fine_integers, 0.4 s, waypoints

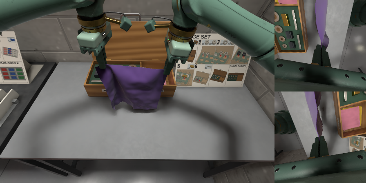R 471 -103 304, -1 11 -99, 100 -3 -1, 2. L 479 114 325, 1 2 -100, -97 24 0, 2. Base. Head 0 50. Camera 126 0 602, 64 0 -77, 0 -100 0
47063,-10268,30383,-21887,-21332,-1132,184,47894,11435,32529,-19292,24605,130,179,0,0,0,-17,8719

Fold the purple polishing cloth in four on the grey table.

47698,-10482,30902,-22462,-21849,4,0,47891,11412,30387,-22045,22366,-74,0,-9,14,4,-20,8719
